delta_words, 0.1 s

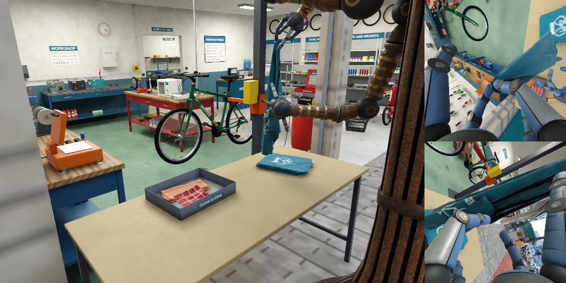R 400 317 1711, 19 14 97, 93 -34 -13, 37, tips 0 -29 178, 142 0 161, 0 28 178, -144 0 159. L 408 -72 1833, -54 71 46, 82 56 9, 0, tips 0 7 178, 115 0 177, 4 -13 179, -115 0 177. Base. Camera 789, -1 29 96, 100 3 0

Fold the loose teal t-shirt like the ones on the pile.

R right 1 away 2 tipaway 0 open 3t500499500i504500497m500503501r498500499 L up 1 tipaway 0t500472479i500500500m496542466r500500500 B500500500
